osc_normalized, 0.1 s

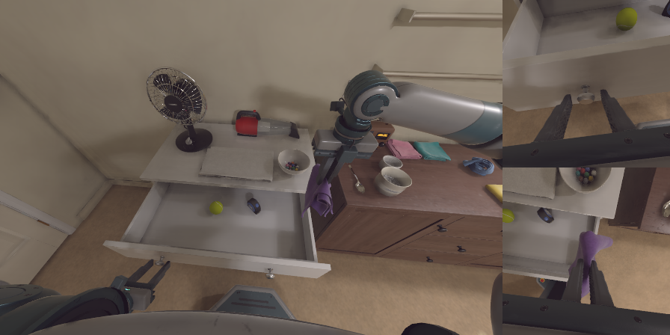R 461 -182 381, 0 1 -100, 0 -100 -1, 12. L 252 374 53, 71 0 -70, 0 -100 0, 56. Base. Head 5 48. Camera 132 8 783, 67 6 -74, 9 -100 0

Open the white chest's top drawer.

[0.000, 0.000, 0.000, 0.000, 0.000, 0.000, 0.86, -0.007, 0.007, 0.028, 0.000, -0.006, 0.000, 0.12, 0.000, 0.000, 0.000, 0.000, 0.000]
